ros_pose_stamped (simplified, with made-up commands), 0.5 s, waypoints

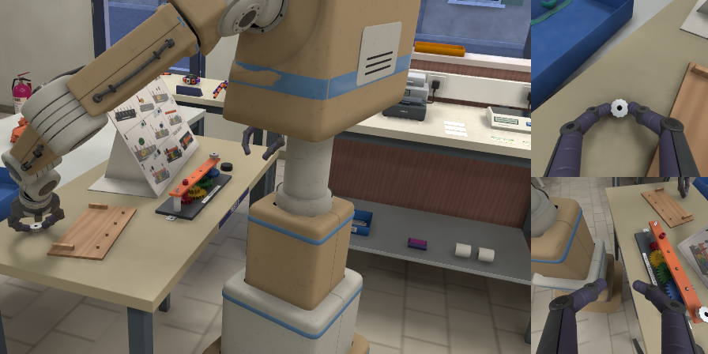R 225 -140 131, -4 64 -77, 100 6 -1, 38, tips 0 -27 146, 0 27 146. L 489 339 16, 56 -29 -77, -46 -89 0, 21, tips 0 19 146, 0 -18 146. Base. Camera -459 911 594, 49 -78 -39, -83 -55 7
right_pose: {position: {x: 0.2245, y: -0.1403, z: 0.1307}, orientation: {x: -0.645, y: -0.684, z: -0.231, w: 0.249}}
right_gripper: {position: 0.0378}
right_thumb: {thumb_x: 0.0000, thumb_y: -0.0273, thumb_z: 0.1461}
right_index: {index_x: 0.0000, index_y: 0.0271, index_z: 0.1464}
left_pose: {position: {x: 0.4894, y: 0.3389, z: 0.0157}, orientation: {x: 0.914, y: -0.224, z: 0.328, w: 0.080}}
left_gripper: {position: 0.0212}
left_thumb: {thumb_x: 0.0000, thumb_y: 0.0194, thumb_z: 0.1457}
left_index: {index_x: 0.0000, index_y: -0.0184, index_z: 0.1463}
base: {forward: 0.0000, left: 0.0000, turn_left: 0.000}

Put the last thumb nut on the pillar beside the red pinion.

right_pose: {position: {x: 0.2248, y: -0.1400, z: 0.1306}, orientation: {x: -0.646, y: -0.684, z: -0.231, w: 0.249}}
right_gripper: {position: 0.0371}
right_thumb: {thumb_x: 0.0000, thumb_y: -0.0273, thumb_z: 0.1465}
right_index: {index_x: 0.0000, index_y: 0.0264, index_z: 0.1463}
left_pose: {position: {x: 0.4690, y: 0.3055, z: 0.0470}, orientation: {x: 0.899, y: -0.275, z: 0.324, w: 0.102}}
left_gripper: {position: 0.0066}
left_thumb: {thumb_x: 0.0000, thumb_y: 0.0112, thumb_z: 0.1429}
left_index: {index_x: 0.0000, index_y: -0.0063, index_z: 0.1423}
base: {forward: 0.0001, left: 0.0001, turn_left: 0.001}
